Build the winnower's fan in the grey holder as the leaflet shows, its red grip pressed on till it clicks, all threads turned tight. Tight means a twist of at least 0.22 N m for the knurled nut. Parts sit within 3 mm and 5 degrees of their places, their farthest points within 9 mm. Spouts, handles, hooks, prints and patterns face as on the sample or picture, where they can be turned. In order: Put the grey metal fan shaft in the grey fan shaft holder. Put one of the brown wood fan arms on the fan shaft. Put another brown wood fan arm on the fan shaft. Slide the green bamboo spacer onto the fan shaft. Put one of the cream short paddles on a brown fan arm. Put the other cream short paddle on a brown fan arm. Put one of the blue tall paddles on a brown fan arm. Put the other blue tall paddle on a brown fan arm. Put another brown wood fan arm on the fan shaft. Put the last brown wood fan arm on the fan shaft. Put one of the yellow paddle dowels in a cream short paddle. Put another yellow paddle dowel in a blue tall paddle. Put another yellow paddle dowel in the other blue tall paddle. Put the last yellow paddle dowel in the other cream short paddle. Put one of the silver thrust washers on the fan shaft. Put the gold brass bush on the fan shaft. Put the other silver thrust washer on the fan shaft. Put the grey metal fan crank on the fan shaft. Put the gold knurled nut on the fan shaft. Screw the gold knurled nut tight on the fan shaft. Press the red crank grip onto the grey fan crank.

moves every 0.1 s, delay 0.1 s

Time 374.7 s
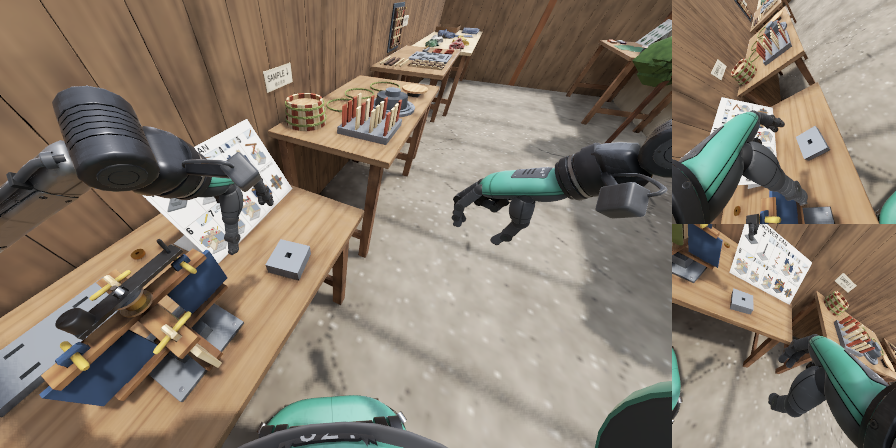C547 R567573319500600500431500573050t515514624i524579625m506579625r490540566l478539559e622564239 L464570317499600500477500403096t515512623i524394624m506394625r490459566l479460559e388555262 E497541

L477501508500499500500t500488501i500514500m500512500
L468497513500497500500t500487500i500512500m500512500
L458492518500496500500t500488500i500512500m500512500
L452487521500495500500t500488500i500506500m500512500
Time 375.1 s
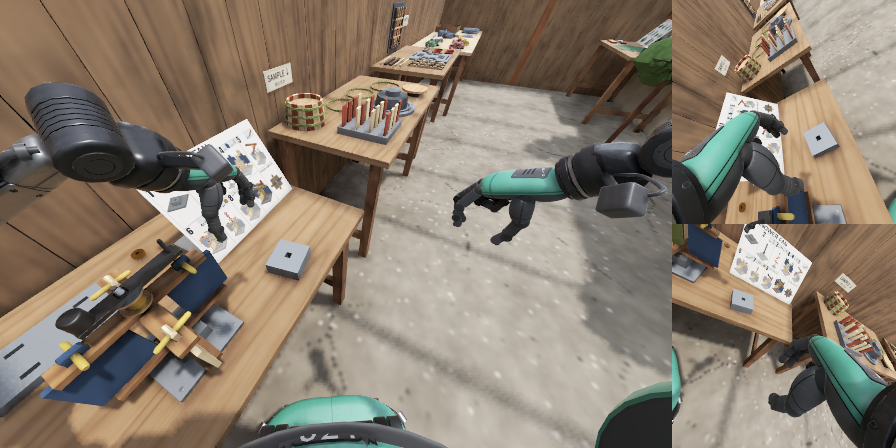C547 R567573319500600500431500573050t515514624i524579625m506579625r490540566l478539559e622564239 L454569322499600500480500402071t515497624i524413625m506409625r490459566l479460559e384553256 E497541

L449483522500493500500t500494500i500504500m500505500
L449481522500493500500t500496500i500502500m500505500
L449481521500492500500t500493500i500505500r500500499
L448481521501492500500t500499500i500501500m500502500r500501500
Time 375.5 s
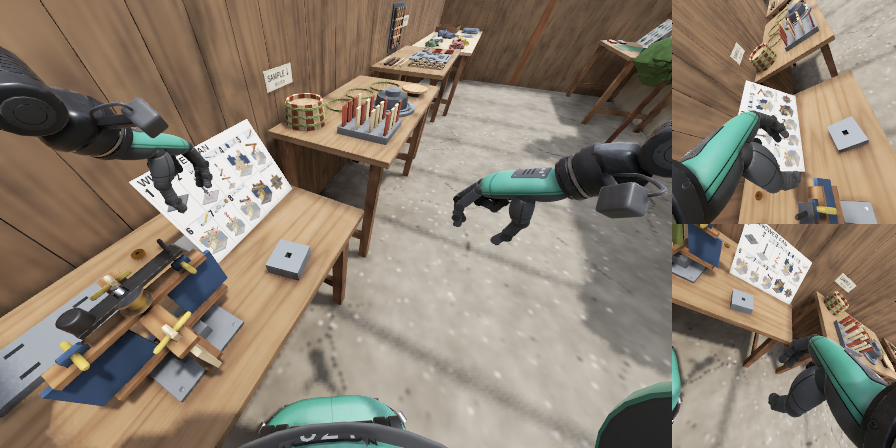C547 R567573319500600500431500573050t515514624i524579625m506579625r490540566l478539559e622564239 L433563330499600500488499401054t515488624i524419625m506418625r490459566l479460559e379547248 E497541

L448482520501492500500t500493500i500503500m500504500r500500499
L447484518500492501500t500502500i500498500m501500500r500501500
L446487517500492501500m500499500
L446490517500491500500i500498500
